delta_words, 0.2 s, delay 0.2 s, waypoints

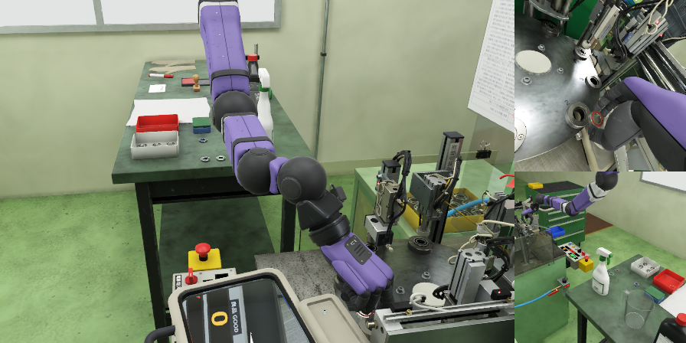R 175 514 517, 3 100 -3, 78 -4 -62, 23, tips 15 28 122, 24 67 122, 7 67 123, -8 29 64, -17 31 56. Base. Camera 668, 0 46 89, 100 -1 0

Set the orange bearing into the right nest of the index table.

R right 2 near 10 tipright 1 close 15t501510497i499494499m500497499r500499499l501500503 B500500500
